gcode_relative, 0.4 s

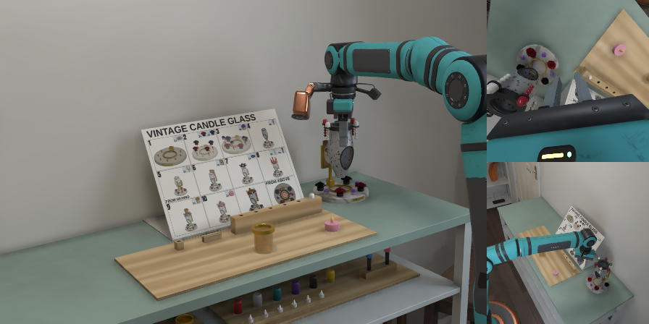R 750 -23 997, 1 0 -100, -84 54 -1, 26. Camera -759 833 1424, 90 -34 -27, -36 -93 -4

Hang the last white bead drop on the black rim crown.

G91 G1 X-4.6 Y69.7 Z-60.0 A-0.4 B0.2 C1.9 S26.5
